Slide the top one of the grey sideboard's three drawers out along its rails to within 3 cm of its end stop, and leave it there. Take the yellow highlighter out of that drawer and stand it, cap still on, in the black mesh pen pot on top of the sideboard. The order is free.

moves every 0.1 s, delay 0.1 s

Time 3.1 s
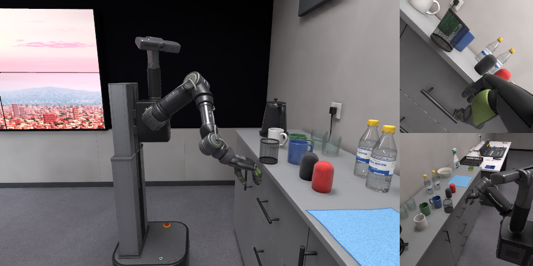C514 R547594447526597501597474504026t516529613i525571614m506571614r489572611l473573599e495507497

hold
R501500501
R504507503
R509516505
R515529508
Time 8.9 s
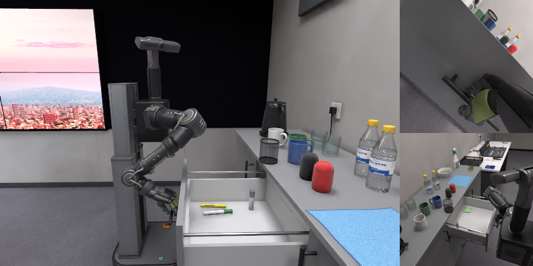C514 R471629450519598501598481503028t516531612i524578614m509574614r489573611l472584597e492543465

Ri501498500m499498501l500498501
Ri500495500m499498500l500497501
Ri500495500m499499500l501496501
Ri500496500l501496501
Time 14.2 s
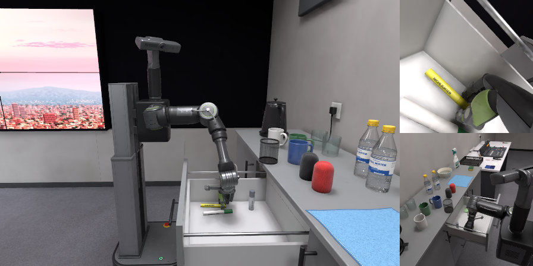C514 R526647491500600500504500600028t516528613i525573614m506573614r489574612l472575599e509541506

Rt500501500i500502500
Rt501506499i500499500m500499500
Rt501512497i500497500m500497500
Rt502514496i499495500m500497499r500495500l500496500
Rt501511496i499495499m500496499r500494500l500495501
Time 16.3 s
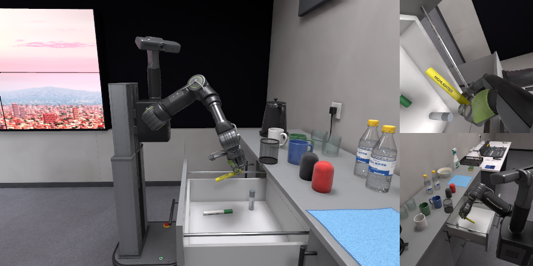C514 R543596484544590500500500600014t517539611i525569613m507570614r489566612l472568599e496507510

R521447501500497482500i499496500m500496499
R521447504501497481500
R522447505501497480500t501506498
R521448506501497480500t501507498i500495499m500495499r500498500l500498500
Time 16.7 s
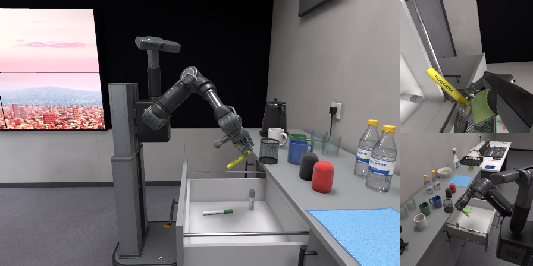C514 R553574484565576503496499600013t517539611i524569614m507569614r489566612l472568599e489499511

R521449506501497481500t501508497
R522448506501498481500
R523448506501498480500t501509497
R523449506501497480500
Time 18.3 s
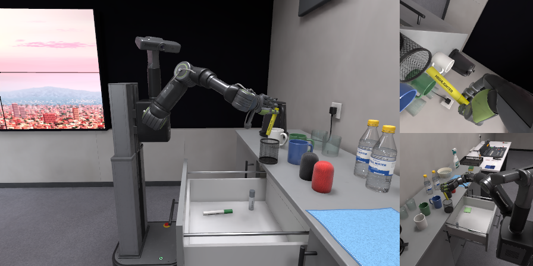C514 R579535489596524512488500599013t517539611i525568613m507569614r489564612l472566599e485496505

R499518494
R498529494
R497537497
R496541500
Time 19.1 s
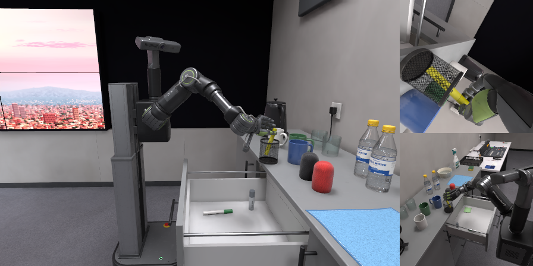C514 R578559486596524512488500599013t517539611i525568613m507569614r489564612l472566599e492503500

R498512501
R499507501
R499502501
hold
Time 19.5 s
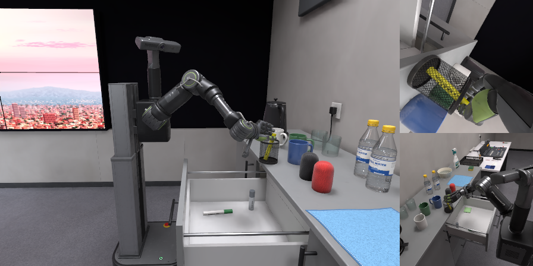C514 R578563486596524512488500599013t517539611i525568613m507569614r489564612l472566599e494505499

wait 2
Rt501507498i500497500l500499500
Rt500502499i500499500m500499500l500500501
Rt500499500i500501500m500501500r500501500l500501500
Rt500498500m500501500r500502500l500502500
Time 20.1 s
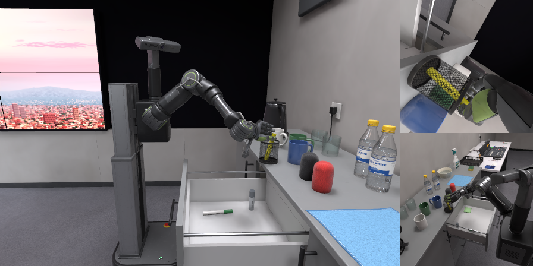C514 R578562486596524512488500599014t517538612i525569614m507569615r489564612l472566600e494505499

Rt500499500i500503500m500502500r500503500l500503500
Rl500504500
Ri500504500
Ri500505500l499503500
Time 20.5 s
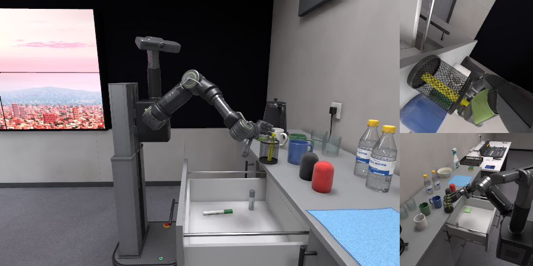C514 R578562486596524512488500599017t517536612i525568613m507571615r489567612l472568600e494505499

hold
Ri500505500
Ri500503500l500501500
Rt500497500m500501500r500501500l500501500
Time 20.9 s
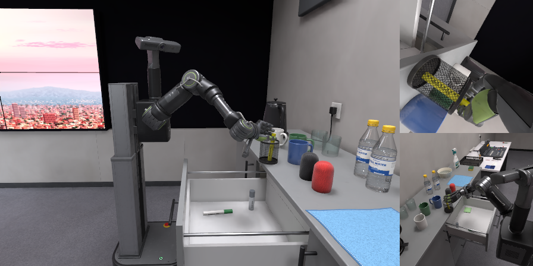C514 R578562486596524512488500599017t517537612i524569614m507571615r489567612l471569600e494505499

Rt500495501r500506500l501502500
Rt500494501r500505500l501503500
Rt499495501i501503500
Rt499496501l500502500
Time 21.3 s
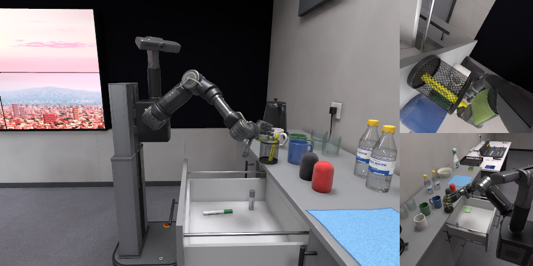C514 R578562486596524512488500599022t517532613i524568613m507572615r489572612l472571599e494505499

Rl500502500
hold
Rt500499500
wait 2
Ri500504500
R498498501
R494492500e494493498
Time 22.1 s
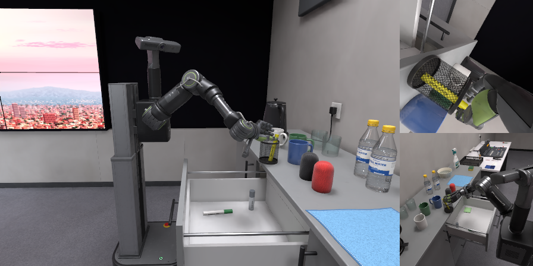C514 R578562486596524512488500599025t516529613i525568613m507572615r489572612l472573599e493505499

R487485499t500499500i500505500m500501499r500501500l500501500
R480480499t500493500i500511500m500507499r500507500l500507499
R474478498t500488500i500516500m500512500r500512500l500510498
R466477497t500484500i501519499m499516500r500515500l500513496
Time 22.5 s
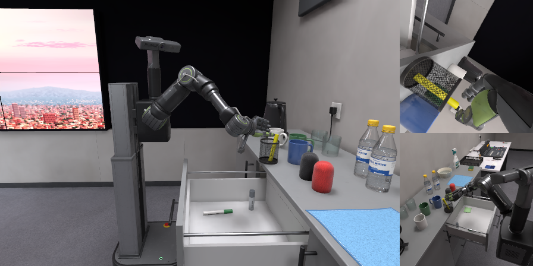C514 R571556486596524512488500599036t516523613i524574614m507578614r489578612l472579598e488499501

R458478496
R455479496l500506498
R457481496m500502500
R467485497
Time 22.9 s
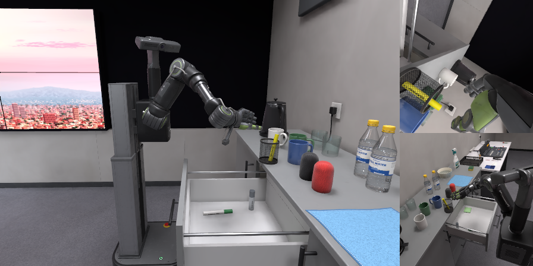C514 R554547483596524512488500599059t516512613i525585613m506589614r489589612l472587596e478491504

R477490498
R488495499
R495498501
hold
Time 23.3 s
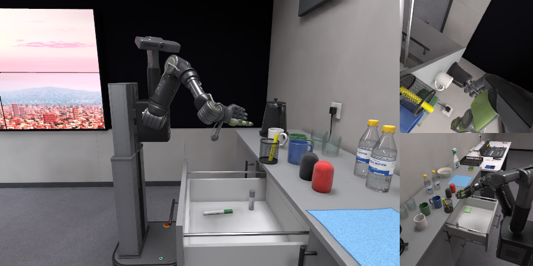C514 R548545483596524512488500599060t516511613i525585613m506589614r489589612l472588596e475489506

hold
hold
hold
hold
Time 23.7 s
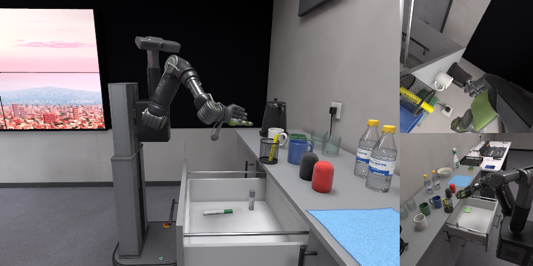C514 R548545483596524512488500599060t516511613i525585613m506589614r489589612l472588596e475489506

hold
hold
hold
hold
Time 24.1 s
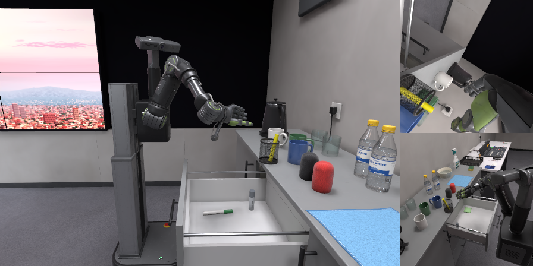C514 R548545483596524512488500599060t516511613i525585613m506589614r489589612l472588596e475489506

done
